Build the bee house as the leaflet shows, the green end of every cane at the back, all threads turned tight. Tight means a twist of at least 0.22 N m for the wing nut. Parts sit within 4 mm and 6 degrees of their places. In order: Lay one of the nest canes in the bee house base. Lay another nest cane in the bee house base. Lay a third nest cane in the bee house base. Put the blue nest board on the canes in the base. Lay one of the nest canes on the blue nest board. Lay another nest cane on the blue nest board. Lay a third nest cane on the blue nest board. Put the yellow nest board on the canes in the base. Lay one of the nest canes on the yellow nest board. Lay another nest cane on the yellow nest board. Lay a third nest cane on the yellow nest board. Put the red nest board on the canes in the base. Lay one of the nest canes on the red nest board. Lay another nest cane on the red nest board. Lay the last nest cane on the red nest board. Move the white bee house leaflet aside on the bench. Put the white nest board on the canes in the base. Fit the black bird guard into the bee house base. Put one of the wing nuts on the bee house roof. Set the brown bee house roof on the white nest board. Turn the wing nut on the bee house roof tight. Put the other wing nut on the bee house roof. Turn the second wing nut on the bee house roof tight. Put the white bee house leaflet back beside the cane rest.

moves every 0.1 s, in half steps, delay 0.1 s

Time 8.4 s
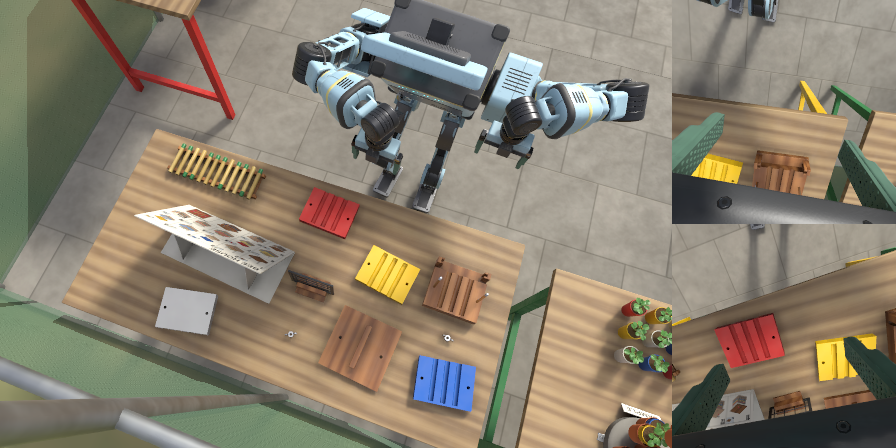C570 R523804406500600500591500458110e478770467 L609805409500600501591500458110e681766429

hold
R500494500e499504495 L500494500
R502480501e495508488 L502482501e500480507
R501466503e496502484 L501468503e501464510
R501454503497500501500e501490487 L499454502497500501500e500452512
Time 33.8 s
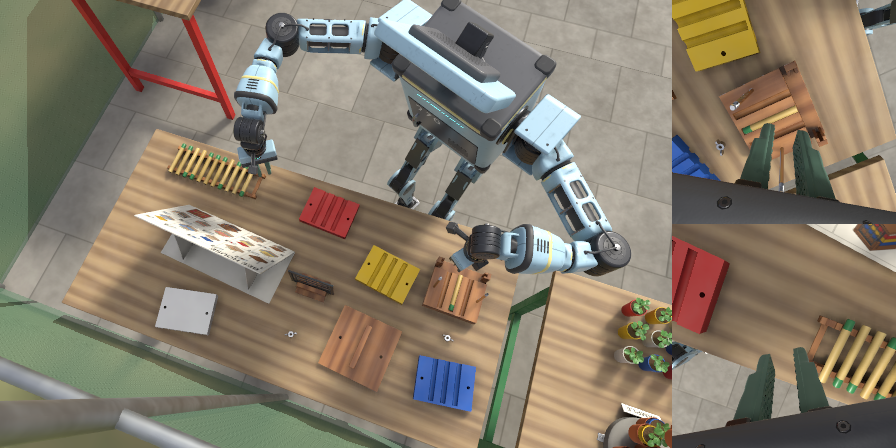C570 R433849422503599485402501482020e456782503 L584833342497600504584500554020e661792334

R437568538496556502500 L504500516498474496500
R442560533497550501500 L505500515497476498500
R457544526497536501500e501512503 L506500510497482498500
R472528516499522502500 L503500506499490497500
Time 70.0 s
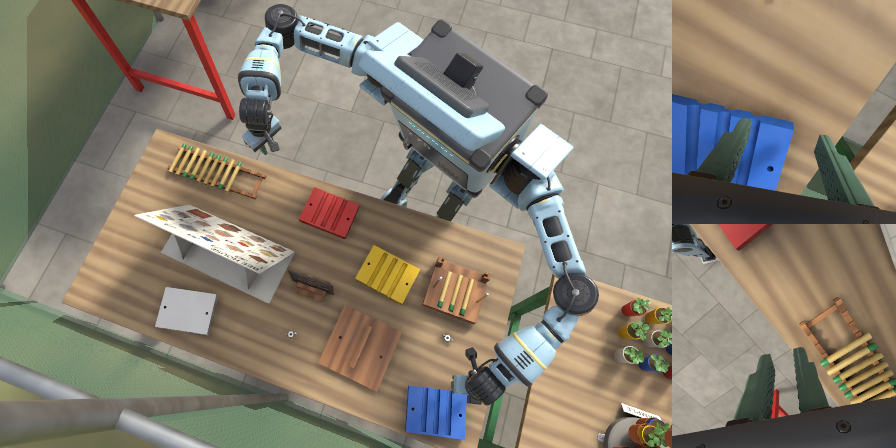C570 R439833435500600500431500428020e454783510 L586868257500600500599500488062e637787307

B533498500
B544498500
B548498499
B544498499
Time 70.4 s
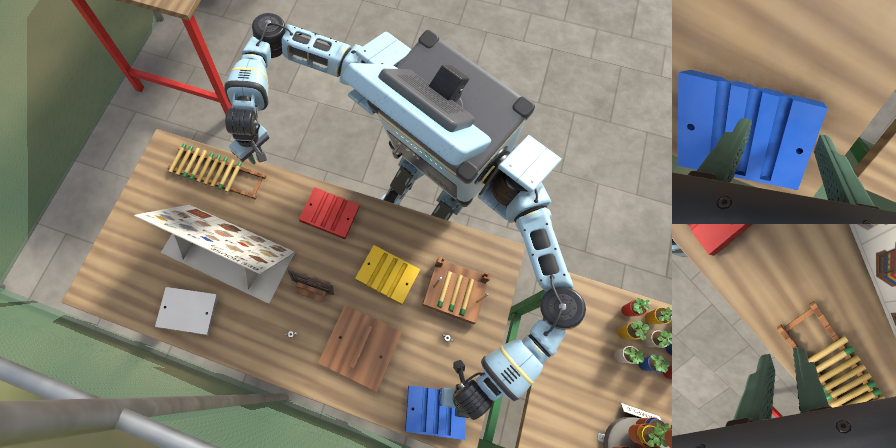C570 R425833423500600500430500428020e441783499 L572869244500600500599500488062e625787296

B532499500
L506496506 B515500500
hold
hold
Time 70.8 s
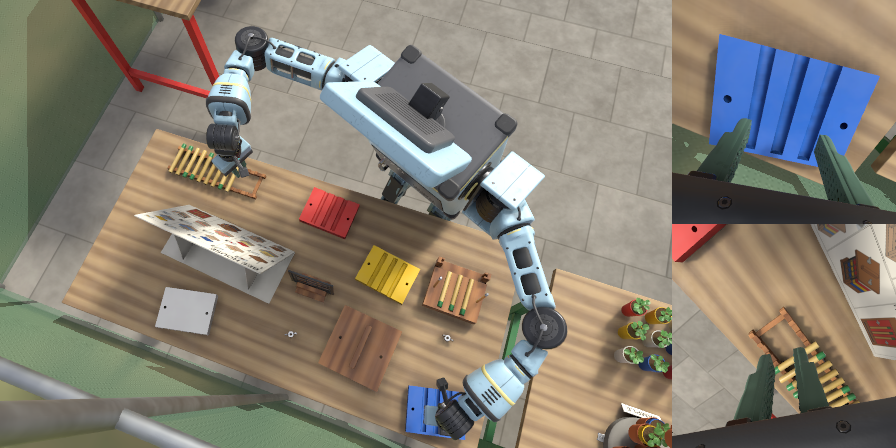C570 R419833416500600500430500428020e435783492 L566869238500600500599500488062e618786289

hold
hold
hold
hold
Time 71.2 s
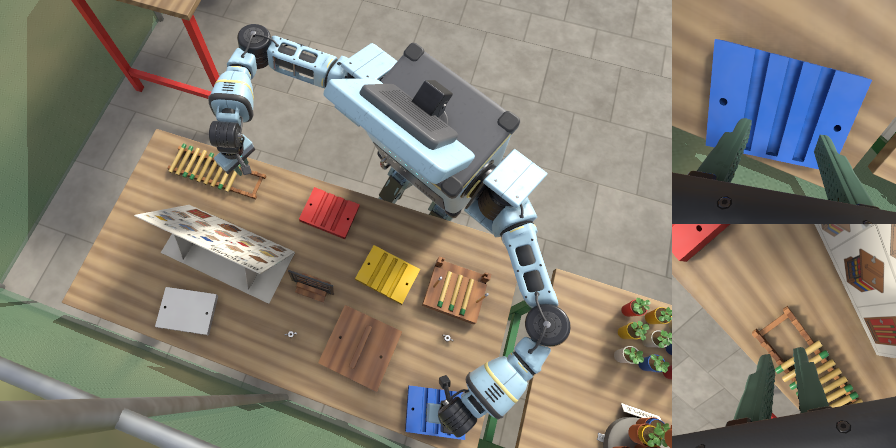C570 R420833417500600500430500428020e436783493 L567869239500600500599500488062e619786290

hold
hold
hold
L500512500
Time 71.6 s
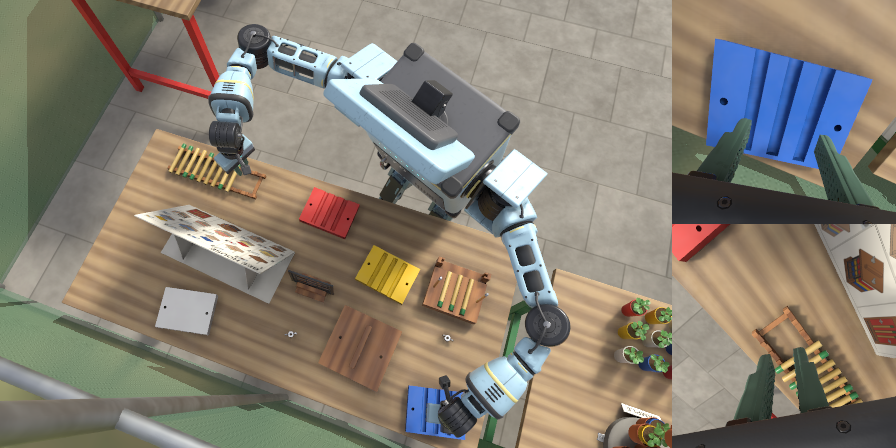C570 R420833417500600500430500428020e435783493 L567869239500600500599500488062e619786290

L499526502500502500500
L498542503
L496550502500502500500
L497546501
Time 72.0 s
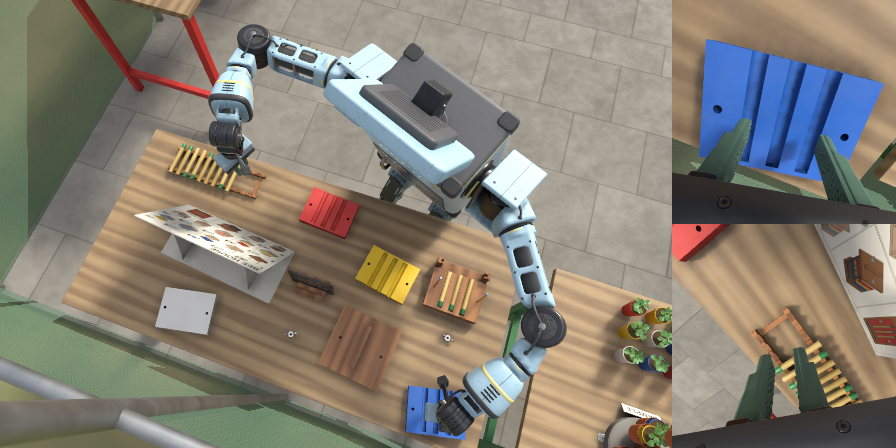C570 R420833417500600500430500428020e435783493 L566877240500600500599500487062e616790289

L498532499
L500514500
hold
L500500500
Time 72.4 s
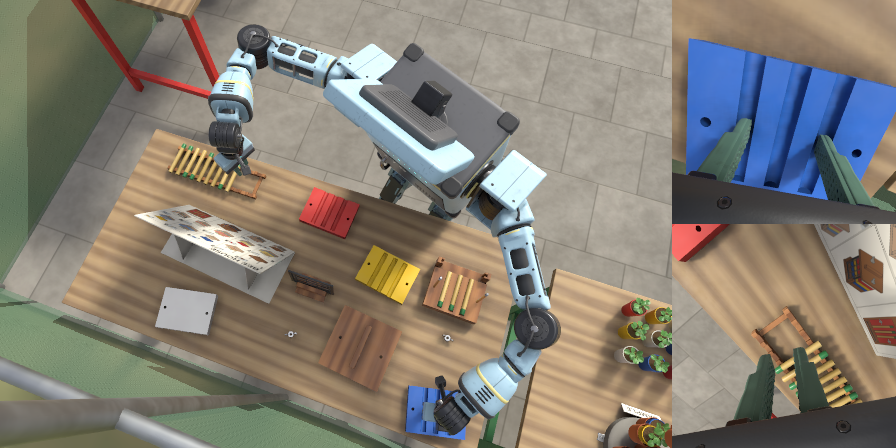C570 R420833417500600500430500428020e435783493 L566881240500600500599500486062e615792289

hold
L500500500500500500460
L500500500500500500460
L500500500500500500460
L500500500500500500490
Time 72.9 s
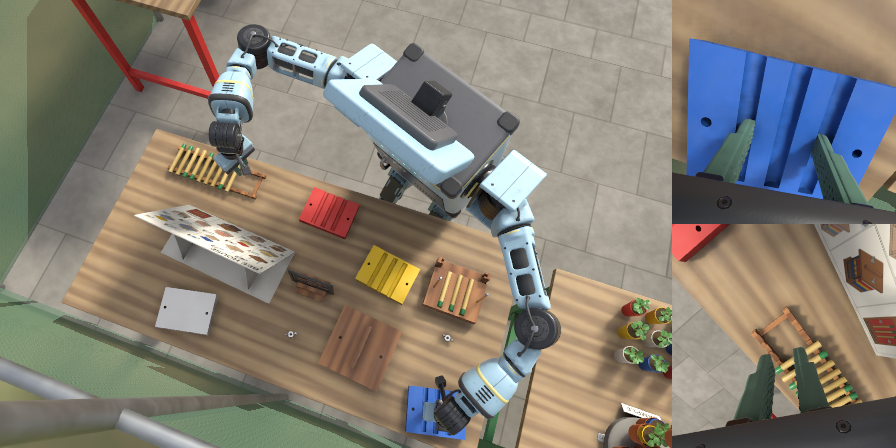C570 R420833417500600500430500428020e435783493 L566881240500600500599500486056e615792289

L500498500500500500490
L500488500500500500490
L499472502
L498450508
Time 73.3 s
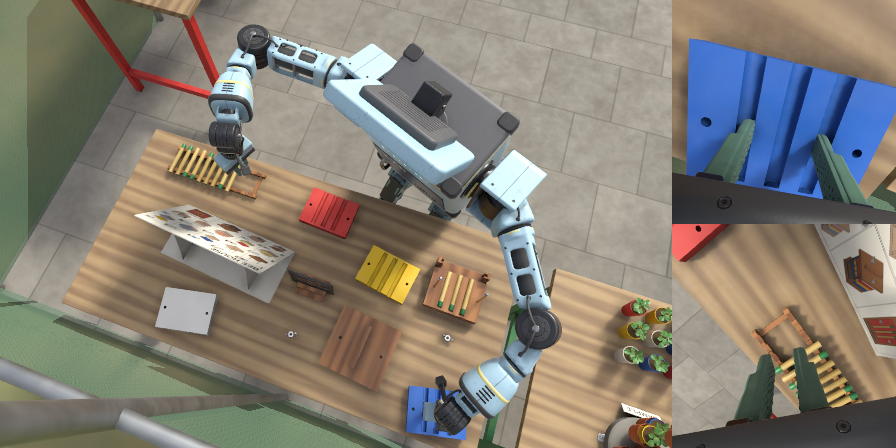C570 R420833417500600500430500428020e435783493 L566879240500600500599500486056e616791289

L498434520500502500500
L494428543503506499500
L493430561505510499500e536466509
L491430568507512500500e533468510
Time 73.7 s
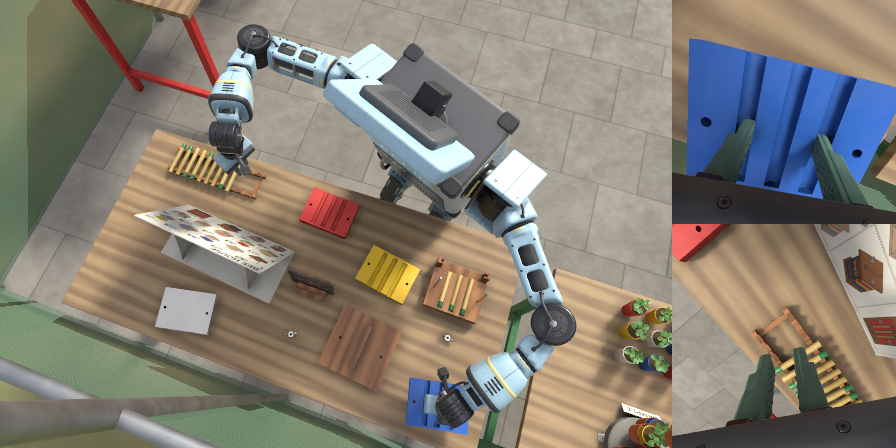C570 R420833417500600500430500428020e435783493 L565866246500600501599500483056e622786290

L488428569507512500500
L486426564508512498500
L485424558508512498500
L483428550508514498500
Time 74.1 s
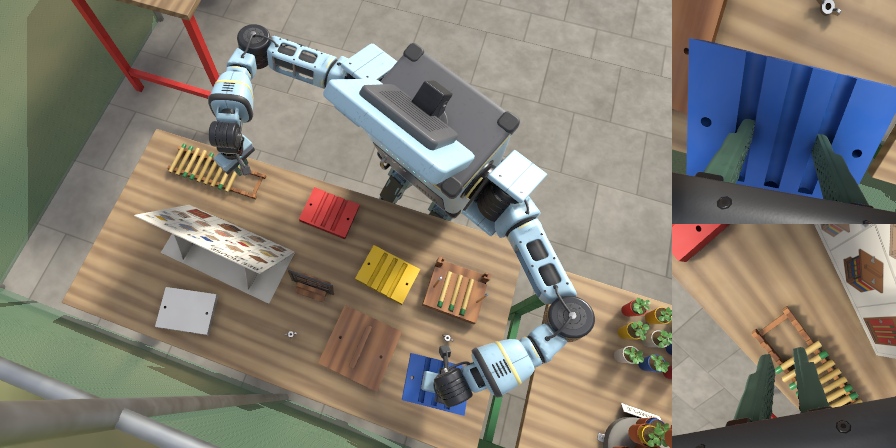C570 R420833417500600500430500428020e435783493 L562850260502600506597500475056e628780293

L485438542508514498500
L488456532505510499500
L493474524503506499500
L496488511
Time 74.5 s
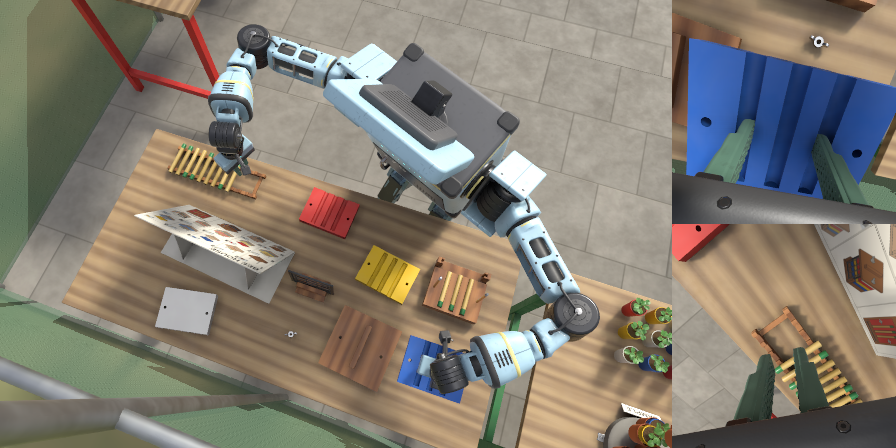C570 R420833417500600500430500428020e435783493 L559837269504599510594500466056e629776293

L498496503
hold
hold
B496499505
B486495519
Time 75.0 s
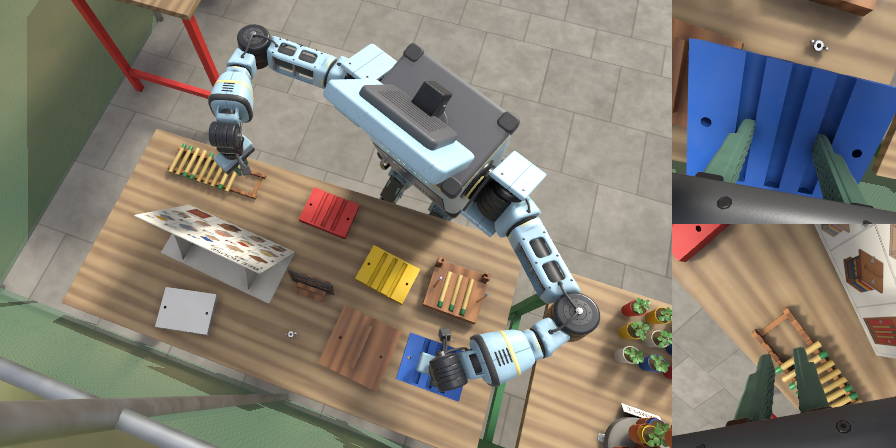C570 R420833417500600500430500428020e435783493 L559837270504599510594500466056e629776293

L502498504 B473490536
B463485550
B459484554
B463486549
